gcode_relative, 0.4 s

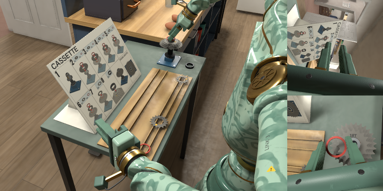R 479 -338 164, 51 15 -84, 26 -96 -1, 41. L 439 354 229, 88 -47 -1, 0 -1 100, 17. Base. Camera 152 741 734, 30 -70 -64, -92 -40 1

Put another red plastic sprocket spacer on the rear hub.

T1 G91 G1 X5.8 Y-29.5 Z-6.7 A0.0 B0.0 C0.0 S38.9
